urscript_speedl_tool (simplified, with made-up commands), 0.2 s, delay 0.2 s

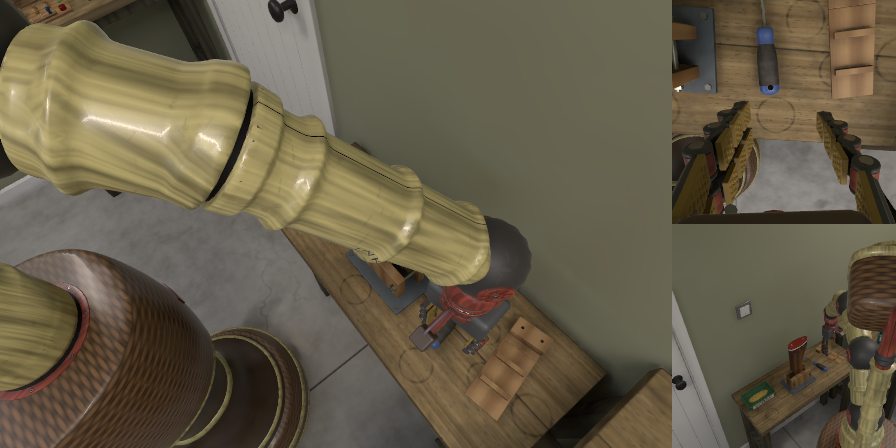R 106 632 157, 0 100 0, 67 -1 -74, 60. Base. Camera 813, -12 86 51, 99 13 0

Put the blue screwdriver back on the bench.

halt
